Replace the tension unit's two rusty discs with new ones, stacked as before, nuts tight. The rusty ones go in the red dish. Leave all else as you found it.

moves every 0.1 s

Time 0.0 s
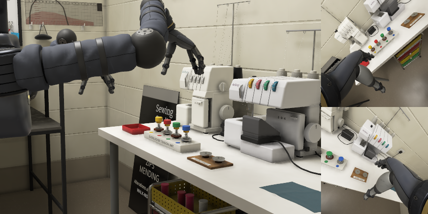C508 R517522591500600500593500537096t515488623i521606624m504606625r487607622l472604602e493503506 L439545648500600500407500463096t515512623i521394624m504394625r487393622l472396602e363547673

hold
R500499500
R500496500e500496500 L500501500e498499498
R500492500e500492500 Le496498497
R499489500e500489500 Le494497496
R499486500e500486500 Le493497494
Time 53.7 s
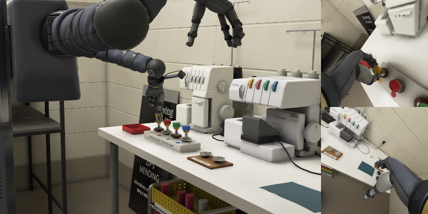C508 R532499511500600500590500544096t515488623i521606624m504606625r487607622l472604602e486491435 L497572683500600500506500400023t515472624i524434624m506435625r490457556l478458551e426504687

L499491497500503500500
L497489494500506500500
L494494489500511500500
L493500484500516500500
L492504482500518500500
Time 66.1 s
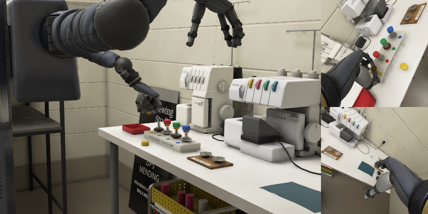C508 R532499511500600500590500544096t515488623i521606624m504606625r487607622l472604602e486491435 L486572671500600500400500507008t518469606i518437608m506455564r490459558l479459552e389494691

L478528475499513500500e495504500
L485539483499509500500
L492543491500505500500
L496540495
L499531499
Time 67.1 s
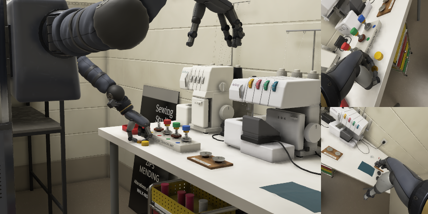C508 R532499511500600500590500544096t515488623i521606624m504606625r487607622l472604602e486491435 L479599663500600500402500521008t518469606i518437608m506455564r490459558l479459552e395504691

hold
hold
Lt499499500i500502499
Lt500499500i500501500
Lt500502500i500498500
Lt500503500i500497500
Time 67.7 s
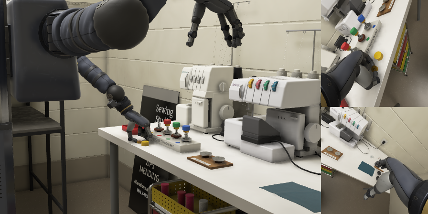C508 R532499511500600500590500544096t515488623i521606624m504606625r487607622l472604602e486491435 L479599663500600500402500521010t518470606i518436608m506455564r490459558l479459552e395504691

Lt500504500i500496499
Lt499506501i499495500m500501503r500500502l500500502
Lt499504500i499496500m500501506r500502503l500500503
Lm500500506r500501506l500501503
Lm500500506l500500503
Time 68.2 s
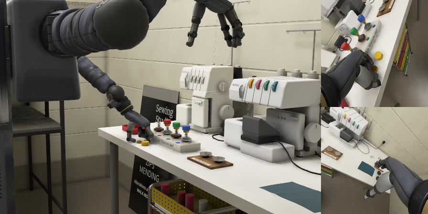C508 R532499511500600500590500544096t515488623i521606624m504606625r487607622l472604602e486491435 L479600663500600500402500521018t517476606i517430608m506456570r490460562l478460555e395504691

Lm500500504l500500502
L500499500m500500503r500500502l500500502
L500495500r500500502
L500488500m500500501
L500481500r500500501l500501501
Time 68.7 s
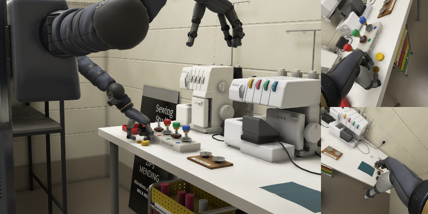C508 R532499511500600500590500544096t515488623i521606624m504606625r487607622l472604602e486491435 L479596663500600500402500521018t517476606i517430608m506456574r490460566l478460558e394503691

L500474500
L501467501e491485500
L504463505500498500500l501500501e490484500
L509461510500495500500
L515467517499491501500l501500501
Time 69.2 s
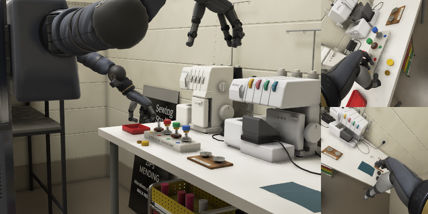C508 R532499511500600500590500544096t515488623i521606624m504606625r487607622l472604602e486491435 L481578666500600500401500516018t517476606i517430608m506456574r490460566l479460559e389495691

L522478524499488500500
L525489528500486500500
L525496528501486500500
L522500525500488500500
L518502521500490500500e518499501
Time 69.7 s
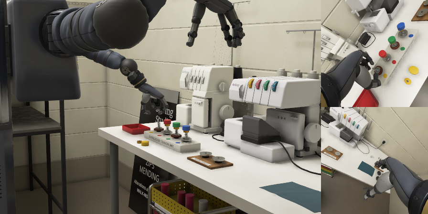C508 R532499511500600500590500544096t515488623i521606624m504606625r487607622l472604602e486491435 L493574680500600499400500493018t517476606i517430608m506456574r490460566l479460560e395494692

L513504515501492500500e515499499
L509506509501495500500e510500499
L505506505
L502504502500499499500
L500503501
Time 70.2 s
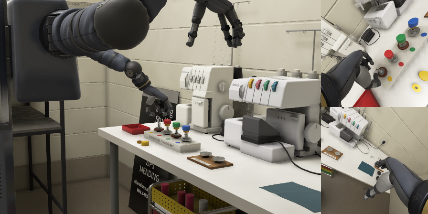C508 R532499511500600500590500544096t515488623i521606624m504606625r487607622l472604602e486491435 L497576683500600500401500486018t517476606i517430608m506456574r490460566l479460560e401494692

L499501500500500500500
hold
hold
L500500500
L500502501
L500506501
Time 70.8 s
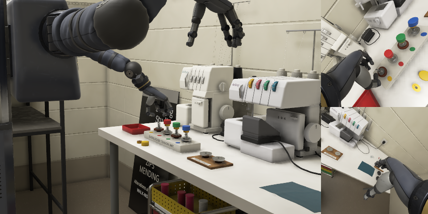C508 R532499511500600500590500544096t515488623i521606624m504606625r487607622l472604602e486491435 L497577684500600500401500486018t517476606i517430608m506456574r490460566l479460560e401495692

L500512500
L500518500
L500520500
L500517500
L500512500
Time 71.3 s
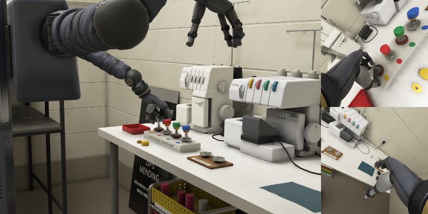C508 R532499511500600500590500544096t515488623i521606624m504606625r487607622l472604602e486491435 L497585684500600500401500486018t517476606i517430608m506456574r490460566l479460560e403498692

L500507500
L501503500
hold
hold
hold
Lt501495500i501505500
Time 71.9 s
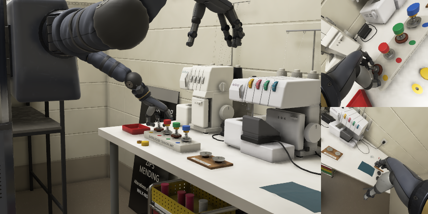C508 R532499511500600500590500544096t515488623i521606624m504606625r487607622l472604602e486491435 L497587684500600500401500486018t517476606i517430608m506456574r490460566l479460560e404499692

hold
Li500505500
Lt500498500i500505500
Li501505500
Lt500498500i501505500
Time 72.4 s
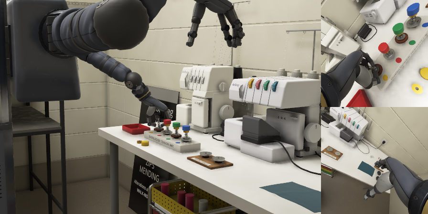C508 R532499511500600500590500544096t515488623i521606624m504606625r487607622l472604602e486491435 L497587684500600500401500486008t518470606i518439608m506456574r490460566l479460560e404499692

Lt500497500i501505500
Lt500496500i500505500
Lt500496500i500505500
Lt500500499i500501499
Lt501498498i501503497m500500497r500500497l500500498
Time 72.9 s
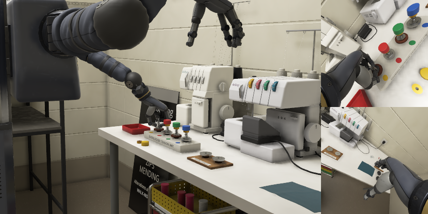C508 R532499511500600500590500544096t515488623i521606624m504606625r487607622l472604602e486491435 L497587684500600500401500486004t517468607i518442609m506456574r490460566l479460560e404499692

hold
Lt500496498i501504498m500500497r500500497l500500497
Lt499497499m500500497r500500497
Lm500500497r500500497l501500498
Li500505498m500500497r500500497l501499498
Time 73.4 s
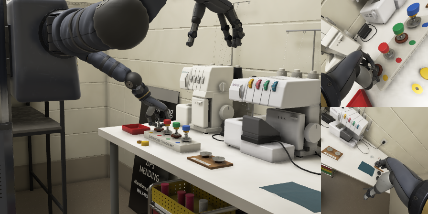C508 R532499511500600500590500544096t515488623i521606624m504606625r487607622l472604602e486491435 L497587684500600500401500486003t518466606i519442608m506456569r490460561l479460556e404499692

hold
L500499500m500500497r500499498l500500498
L500497500
L499494500m500499498r500499498l500499498
L499490500
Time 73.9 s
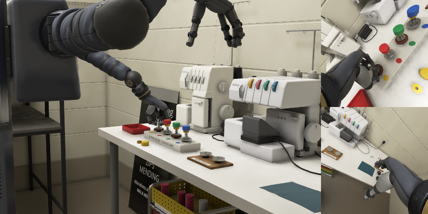C508 R532499511500600500590500544096t515488623i521606624m504606625r487607622l472604602e486491435 L497585684500600500401500486003t518466606i518442608m506456565r490459558l479459553e404499692

L500486500
L500483500r499499499
L500483500e496490501
L500483500
L497481499500501500500
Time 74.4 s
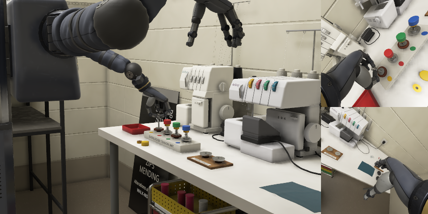C508 R532499511500600500590500544096t515488623i521606624m504606625r487607622l472604602e486491435 L497577684500600500401500486003t518466606i518442608m506455565r490458557l478459552e401495692

L492480496500503500500
L484483493500507500500
L475490488500511500500
L467498484500514500500
L462504481500516500500
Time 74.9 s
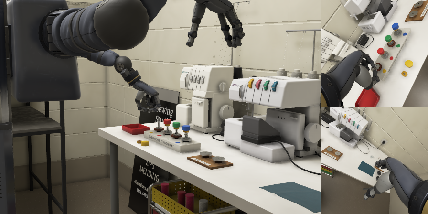C508 R532499511500600500590500544096t515488623i521606624m504606625r487607622l472604602e486491435 L485571678501600501400501504003t518466606i518442608m506455565r490458557l478459552e389493691

L465516482499515501500
L472530486499513501500
L482540491500509500500
L490543495500504500500
L496538497
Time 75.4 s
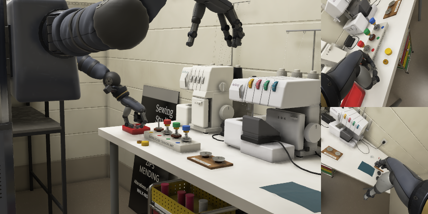C508 R532499511500600500590500544096t515488623i521606624m504606625r487607622l472604602e486491435 L474587672500600500402500521003t518466606i518442608m506455565r490458557l478459552e383497690

L498531499500501500500
L499523500
L500516500
L501510500
L501505501
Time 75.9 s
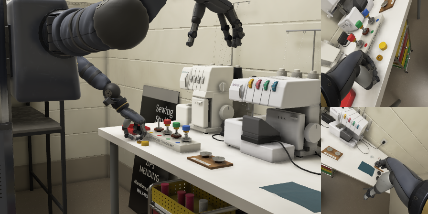C508 R532499511500600500590500544096t515488623i521606624m504606625r487607622l472604602e486491435 L473599672500600500402500522003t518466606i518442608m506455565r490458557l478459552e389501691

L500502501
L499501500
hold
hold
hold
Lt500499500i501503499
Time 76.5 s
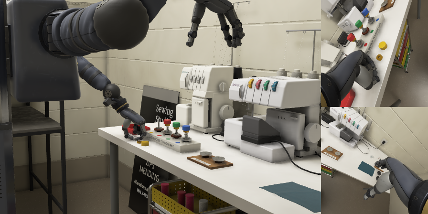C508 R532499511500600500590500544096t515488623i521606624m504606625r487607622l472604602e486491435 L473599672500600500402500522003t518466606i518442608m506455565r490458557l478459552e389501691

Lt500500501i500501500
Lt500502500i500498500
Lt500503500i499497500
Lt500504499i499496499
Lt500507501i499491499m500501502r500500502l500501502
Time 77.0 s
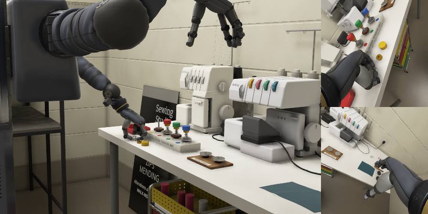C508 R532499511500600500590500543096t515488623i521606624m504606625r487607622l472604602e486491435 L473599672500600500402500522008t518470607i518439608m506455565r490458557l478459552e389501691

Lt499506500i499491500m500501505l500502504
Li499493500m500501507r500501506l500500503
Lm500500506l500500503
Lm500500504r500500504
L500498500r500500502l500500502
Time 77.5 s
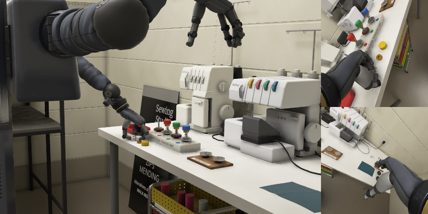C508 R532499511500600500590500544096t515488623i521606624m504606625r487607622l472604602e486491435 L473599672500600500402500522018t517476607i517430608m506457573r490459564l478460557e389501691

L500493500m500500501r500500502
L500486500m500500501l501500501
L500478500
L502469501500499500500r500501501
L504460502500498500500l500501501
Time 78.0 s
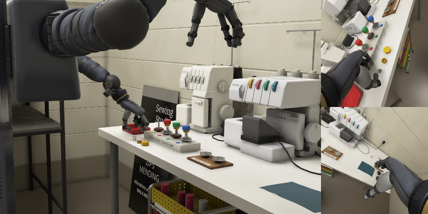C508 R532499511500600500590500544096t515488623i521606624m504606625r487607622l472604602e486491435 L474587672500600500402500521018t517476607i517430608m506457574r490460566l479460558e384499691

L511458505500495500500
L521463509500491500500
L530474514499488500500
L536487518499485500500e529494505
L535496517500485500500e533495504
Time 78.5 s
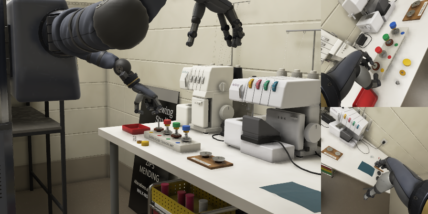C508 R532499511500600500590500543096t515488623i521606624m504606625r487607622l472604602e486491435 L488573679500600499400500500018t517476607i517430608m506457574r490460566l478461559e388495691

L530501515501487500500
L522504511501490500500
L515506507500493500500
L509507504500496500500
L504506502
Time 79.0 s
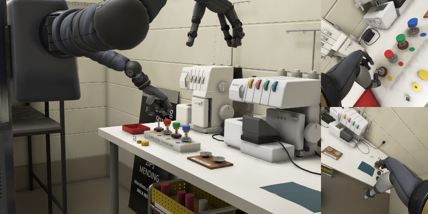C508 R532499511500600500590500544096t515488623i521606624m504606625r487607622l472604602e486491435 L497576683500600500401500486018t517476607i517430608m506457574r490460566l478461559e400496692

L501503501
hold
L499500500
hold
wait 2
L500503500t500502500i500499500
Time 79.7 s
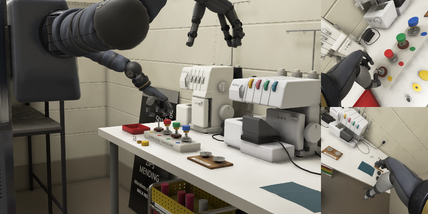C508 R532499511500600500590500544096t515488623i521606624m504606625r487607622l472604602e486491435 L497576684500600500401500486018t517476607i517430608m506457574r490460566l478461559e400496692

L500507500
L500512500
L499516500
L499518500
L500518500
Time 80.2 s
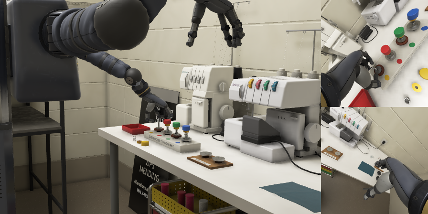C508 R532499511500600500590500544096t515488623i521606624m504606625r487607622l472604602e486491435 L497584684500600500401500486020t517478607i517429608m506457574r490460566l478461559e402499692

L500515499
L500511500
L500506500
L500503500
hold
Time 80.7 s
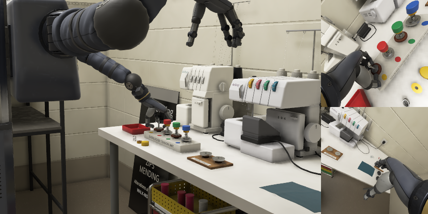C508 R532499511500600500590500544096t515488623i521606624m504606625r487607622l472604602e486491435 L497589684500600500401500486020t517478607i517429608m506457574r490460566l478461559e404501691

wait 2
L500501500t500498499i500502499
Lt500491498i501508497m500500498r500499498l501500499
L500503500t500497499i500503499m500499500r500499500l501500500
L500504500t501491498i501508498m500500498r500499498l501500499
Lt500502501i500500501m500500501r500500501l500500501
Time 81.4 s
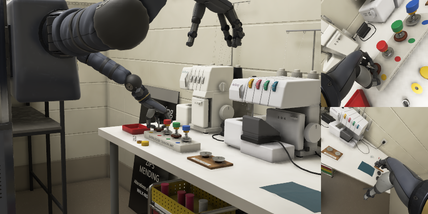C508 R532499511500600500590500544096t515488623i521606624m504606625r487607622l472604602e486491435 L497589684500600500401500486013t517473605i518433606m506456573r490459565l479461559e404501691

Lt500501500i500502500m500500499r500500499l500500499
Lt500498500i500504500m500500497r500500497l500500497
Lr500500497l501500497
Lm500500497r500500497l501500498
L499502500t501496499i501505499m500500497r500500497l500499498
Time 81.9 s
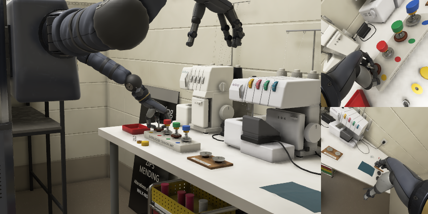C508 R532499511500600500590500544096t515488623i521606624m504606625r487607622l472604602e486491435 L497589684500600500401500486012t517472606i518435607m506456569r490460562l479460556e404501691

Lt501494498i501507498m500500497l500500498
L499501500i501508498m500500497r500500497l500500498
L499500500t501493497i501509497m500500497r500499498l500499498
Lt501492497r500499498
Lm500499498r500499498l500499498
hold
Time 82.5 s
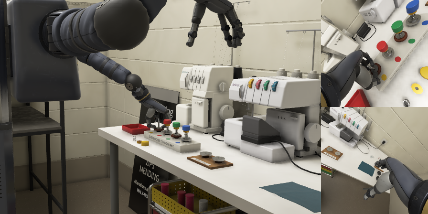C508 R532499511500600500590500543096t515488623i521606624m504606625r487607622l472604602e486491435 L497589684500600500401500486012t517472606i517435608m506456564r490459557l478459552e404501691

hold
L499498500m500499499r499499499
L499495500
L500490500e497492501
L500486500
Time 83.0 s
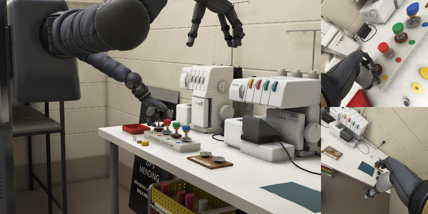C508 R532499511500600500590500544096t515488623i521606624m504606625r487607622l472604602e486492435 L497587684500600500401500486012t518471606i517435608m506454563r490458556l478459551e404500692

L500482500
L499480500
L499479500
L499480499t500493497i502510495r500499499
L496479496500502500500
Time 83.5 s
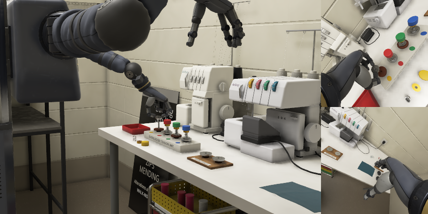C508 R532499511500600500590500544096t515488623i521606624m504606625r487607622l472604602e486492435 L496576683500600500401500487012t518472607i517435608m506454563r490457556l478459551e400496692

L492479491500504500500
L485486483500508500500
L478494475500512500500
L473501470500515500500e479499500
L472507468500516500500e481499499
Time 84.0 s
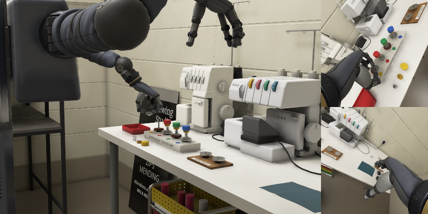C508 R532499511500600500590500544096t515488623i521606624m504606625r487607622l472604602e486492435 L486572671500600501400500507012t518472607i518435608m506454563r490457556l478459551e390495691

L475519471499514500500
L480532477499511500500
L488539486499507500500
L494540493500504500500
L498534498
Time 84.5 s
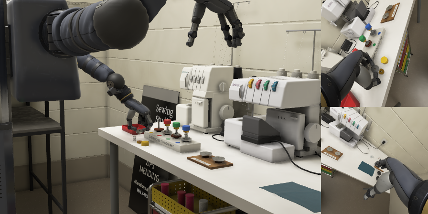C508 R532499511500600500590500543096t515488623i521606624m504606625r487607622l472604602e486491435 L479590663500600500402500522012t518472607i518435608m506454563r490457556l478459551e390499691

L499526499
L500518499
L500512500
L500507501
L500504501t499492496
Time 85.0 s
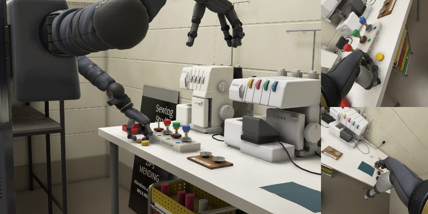C508 R532499511500600500590500544096t515488623i521606624m504606625r487607622l472604602e486491435 L479597663500600500402500522012t518472607i518435608m506454563r490457556l478459551e394503691

L500502500
L500502500
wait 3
Lt500496498i501505498
Lt501500500i500501500
Lt500502500i500499500
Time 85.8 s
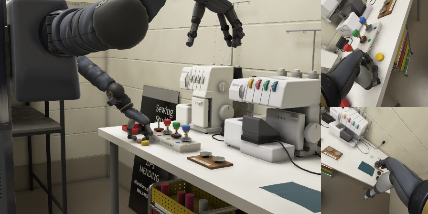C508 R532499511500600500590500544096t515488623i521606624m504606625r487607622l472604602e486491435 L479597662501600500402501522012t518472607i518435607m506454563r490457556l478459551e394503691

Lt499503500i499497500
Lt499505500i499495500
Lt499505500i499494500m500501503r500501502l500501502
Lt500503500m500501505r501503503l501503503
Li500498500m500500506r500502506l501502505
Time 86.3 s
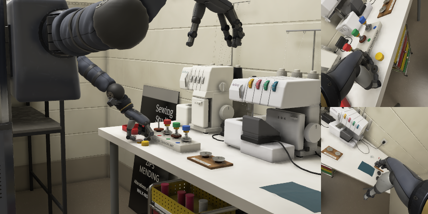C508 R532499511500600500590500543096t515488623i521606624m504606625r487607622l472604602e486491435 L479598663500600500402500522021t517478607i517429608m506455566r490459558l478460553e394504691

L500497500m500500506r500501504
L500493500m500501505
L500486500m500501504r500500502l500500502
L500478500r500500502e494487501
L501469502500499500500r500500502l500500502
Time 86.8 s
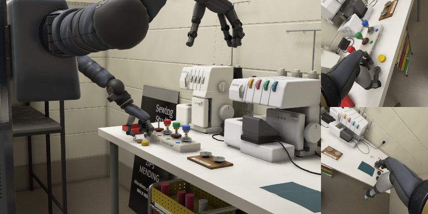C508 R532499511500600500590500544096t515488623i521606624m504606625r487607622l472604602e486491435 L479593663500600500402500522021t517478607i517428608m506456573r490460563l478461557e392500691

L504461505500498500500m500500501r500500502
L510461510500495501500r500500502l501500502
L517466519500491501500r500500502
L523477527500487500500
L527489531500485500500
